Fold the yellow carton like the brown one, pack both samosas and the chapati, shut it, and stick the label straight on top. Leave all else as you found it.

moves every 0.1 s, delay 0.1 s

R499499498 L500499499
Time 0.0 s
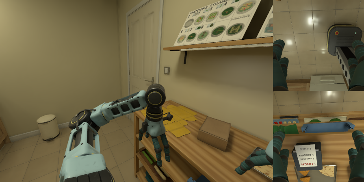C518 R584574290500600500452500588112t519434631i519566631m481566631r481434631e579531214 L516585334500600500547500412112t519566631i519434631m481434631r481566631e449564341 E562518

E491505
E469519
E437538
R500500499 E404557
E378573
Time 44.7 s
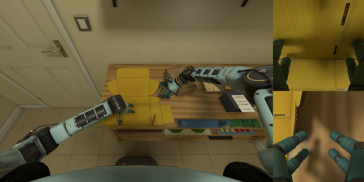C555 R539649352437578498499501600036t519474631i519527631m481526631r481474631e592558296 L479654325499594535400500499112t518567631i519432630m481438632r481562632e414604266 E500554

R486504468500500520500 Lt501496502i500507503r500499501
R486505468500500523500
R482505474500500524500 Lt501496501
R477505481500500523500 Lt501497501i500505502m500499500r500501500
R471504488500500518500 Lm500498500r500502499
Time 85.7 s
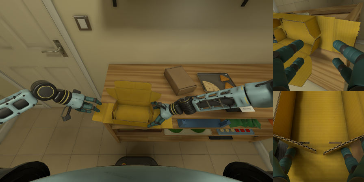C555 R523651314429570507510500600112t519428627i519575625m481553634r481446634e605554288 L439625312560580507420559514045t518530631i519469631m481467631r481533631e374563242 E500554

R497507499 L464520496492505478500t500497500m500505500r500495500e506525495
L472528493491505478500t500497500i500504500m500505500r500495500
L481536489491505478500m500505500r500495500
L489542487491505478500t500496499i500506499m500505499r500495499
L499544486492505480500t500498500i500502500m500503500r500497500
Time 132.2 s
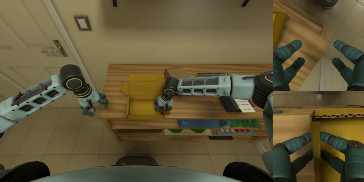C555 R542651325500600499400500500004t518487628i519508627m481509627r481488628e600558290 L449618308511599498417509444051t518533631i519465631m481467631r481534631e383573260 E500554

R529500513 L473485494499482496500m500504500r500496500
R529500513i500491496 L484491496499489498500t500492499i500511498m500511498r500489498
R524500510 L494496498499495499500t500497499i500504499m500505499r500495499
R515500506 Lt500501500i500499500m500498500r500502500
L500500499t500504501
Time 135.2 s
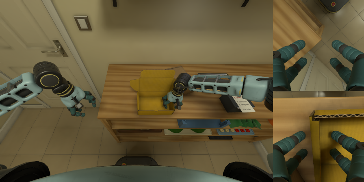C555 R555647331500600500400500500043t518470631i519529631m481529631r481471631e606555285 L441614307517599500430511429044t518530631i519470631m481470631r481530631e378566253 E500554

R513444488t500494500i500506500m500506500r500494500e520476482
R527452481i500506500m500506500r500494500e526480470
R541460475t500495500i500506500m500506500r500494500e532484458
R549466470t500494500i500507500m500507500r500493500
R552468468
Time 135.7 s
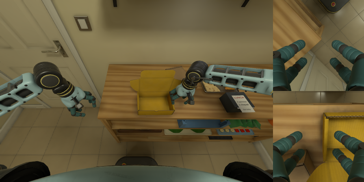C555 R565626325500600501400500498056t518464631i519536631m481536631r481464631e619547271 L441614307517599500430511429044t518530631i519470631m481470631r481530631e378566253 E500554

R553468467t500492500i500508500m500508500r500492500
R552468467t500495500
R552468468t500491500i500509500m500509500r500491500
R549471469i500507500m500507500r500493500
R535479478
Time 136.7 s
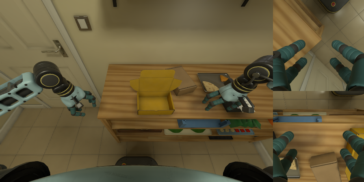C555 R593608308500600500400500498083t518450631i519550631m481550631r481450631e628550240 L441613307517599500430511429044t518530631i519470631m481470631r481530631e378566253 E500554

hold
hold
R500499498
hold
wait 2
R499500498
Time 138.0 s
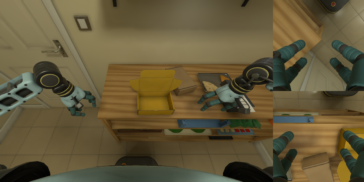C555 R582610308479598502402480494083t518450631i519550631m481550631r481450631e628550239 L441613307516599500430511429044t518530631i519470631m481470631r481530631e378566254 E500554

R443495507507501536500
R441487513510506540500
R445479521512512543500
R455472531514520543500
R472470541514529541500e500499492 Le500502500
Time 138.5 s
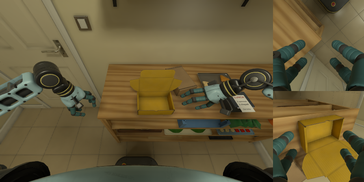C555 R559605314435575516424435495084t518450631i519550631m481550631r481450631e628551237 L441613307516599500430511429044t518530631i519470631m481470631r481530631e378566254 E500554

R495473551513539537500e501498492
R523483557510549531500e501498492
R552498558505558522500e501498492
R579515551498564512500e501497493
R601529537490567502500
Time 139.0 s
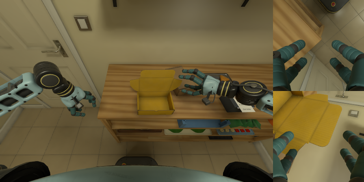C555 R568598341443535574470407521084t518450631i519550631m481550631r481450631e629551234 L441614307517599500430511429044t518530631i519470631m481470631r481530631e378566253 E500554

R614537518482566494500
R613535499475561489500
R601528483469552487500
R581518471463540487500
R558511464457524487500
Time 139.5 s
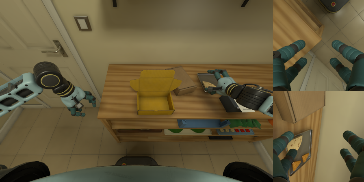C555 R611611344513561578494422562084t518450631i519550631m481550631r481450631e628548234 L441614307516599500430511429044t518530631i519470631m481470631r481530631e378566254 E500554

R535506462454505488500
R517503466455488491500
R505502472459476495500
R499502479465469498500
R496503483471465501500
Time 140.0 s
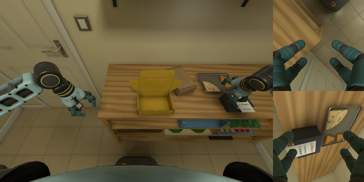C555 R624614329525592531480474594084t518450631i519550631m481550631r481450631e628549240 L441614307516599500430511429044t518530631i519470631m481470631r481530631e378566253 E500554

R495503486476465503500
R495502488480466505500
R495502489484469506500e498505510
R494502491487472507500e498505508
R494501492490476507500e499505507
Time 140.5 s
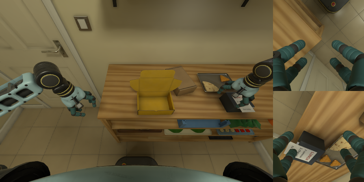C555 R621615323510599508436500577084t518450631i519550631m481550631r481450631e628550244 L441613307516599500430511429044t518530631i519470631m481470631r481530631e378566253 E500554

R495500493493481507500e499504505 Le500496500
R496500494495485506500
R497500495496489504500e499504503
R498500497e499504503
R499500498499497501500e499503502
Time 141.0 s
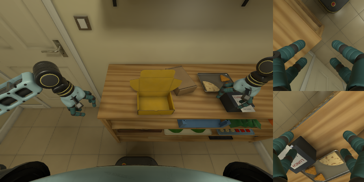C555 R620615321500600500418500558084t518450631i519550631m481550631r481450631e628551245 L441613307516599500430511429044t518530631i519470631m481470631r481530631e377565254 E500554

Re499501501
Re499501501
hold
hold
hold
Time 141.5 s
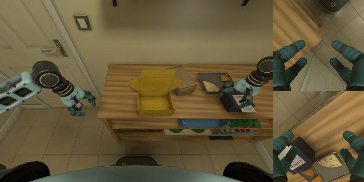C555 R620615321500600499418500557084t518450631i519550631m481550631r481450631e628551245 L441613307516599500430511429044t518530631i519470631m481470631r481530631e378565254 E500554

B499497503
B497490509
B494481518
B492472526
L504498497 B490464532
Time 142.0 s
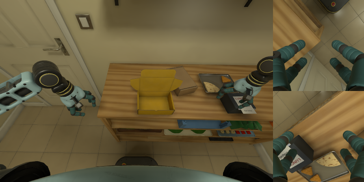C555 R620615320500600499418501557084t518450631i519550631m481550631r481450631e631551245 L442613307517599500430512429044t518530631i519470631m481470631r481530631e380565251 E500554

B488457538
B486451544
B485447550
B485443553
B484440555
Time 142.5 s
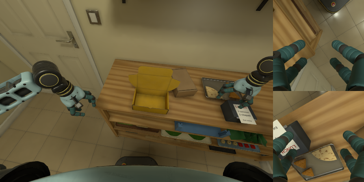C555 R620615321500600500418500557084t518450631i519550631m481550631r481450631e631551247 L441613307517599500430512429044t518530631i519470631m481470631r481530631e380565250 E500554

B484438556
B484438557
B484439556
B484441554
B485444551
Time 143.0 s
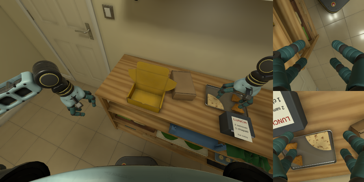C555 R619615321500600500418500557084t518450631i519550631m481550631r481450631e630552247 L441613307516599500430511429044t518530631i519470631m481470631r481530631e380565251 E500554

B486449547
B487455541
B489462535
B491469529
B493477522
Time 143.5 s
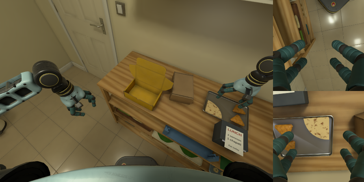C555 R619616321500600500418500557084t518450631i519550631m481550631r481450631e628552247 L441613307516599500430511429044t518530631i519470631m481470631r481530631e378565252 E500554

B496485514
hold
hold
hold
hold
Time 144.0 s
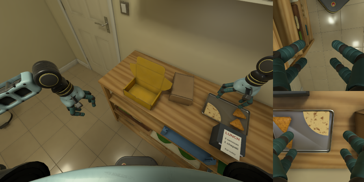C555 R619615321500600499418500557084t518450631i519550631m481550631r481450631e627551245 L441613307516599500430511429044t518530631i519470631m481470631r481530631e377565253 E500554

hold
hold
hold
hold
hold
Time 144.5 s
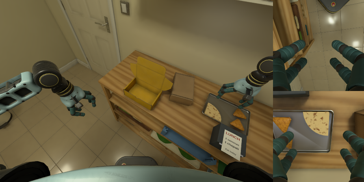C555 R619615321500600500418500557084t518450631i519550631m481550631r481450631e627551245 L441613307516599500430511429044t518530631i519470631m481470631r481530631e377565254 E500554

hold
R499504499e500505501 L499504499e500505501
R500512499e500513501 L500512499e500513501
R500520499e500521501 L500520499e500521501
R500523499e500525500 L500523499e500525500
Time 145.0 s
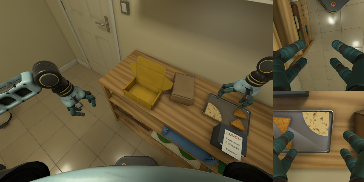C555 R620615321500600499418500557084t518450631i519550631m481550631r481450631e628551245 L441613307516599500430511429044t518530631i519470631m481470631r481530631e377565254 E500554

R499520499e500523500 L499521499e500523500
R499512499 L499513499
hold
hold
hold
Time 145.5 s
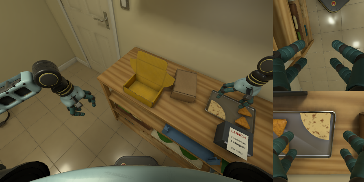C555 R619615321500600500418500557084t518450631i519550631m481550631r481450631e628551245 L441612307516599500430511429044t518530631i519470631m481470631r481530631e377565254 E500554

E494499
R500500499 E473493
E443484
E417476
E407473
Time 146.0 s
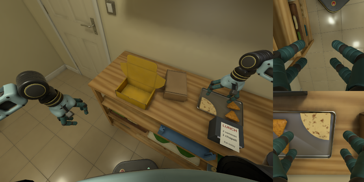C552 R600616341500600500408500540084t518450631i519550631m481550631r481450631e623552269 L427614293516599503445511417044t518530631i519470631m481470631r481530631e375566228 E489551

E418476
E446485
hold
hold
hold
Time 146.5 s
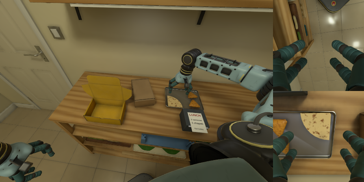C547 R564618364500600500401500512084t518450631i519550631m481550631r481450631e606554301 L412615268515599507472511405044t518530631i519470631m481470631r481530631e381568191 E472547

hold
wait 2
R502516497t500497500i500503500m500503500r500497500
R504532496t500494500i500506500m500506500r500494500
R505544495
R505546495501501500500t500496500i500505500m500505500r500495500
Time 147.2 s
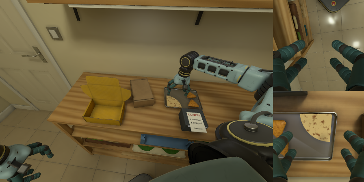C547 R564625363500600499401500511091t518446631i519553631m481553631r481447631e606555301 L412615268515599508472511405044t518530631i519470631m481470631r481530631e381568191 E472546

R505543496
R504538496
R502530497
R501523498
R502516499
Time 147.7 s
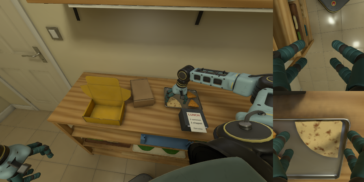C547 R565642362500600500401500512098t518443631i519557631m481557631r481443631e604559303 L412615268515599507472511405044t518530631i519470631m481470631r481530631e381568191 E472546

R504510499
R505507499
R505505500
R505504501
R505504501
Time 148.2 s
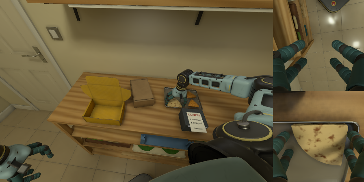C547 R567646363500600500401500512098t518443631i519557631m481557631r481443631e604560303 L412615268515599507472511405044t518530631i519470631m481470631r481530631e381568191 E472546

hold
hold
hold
Rt500505500i500494500m500494500r500506500
Rt500511500i500488500m500488500r500512500
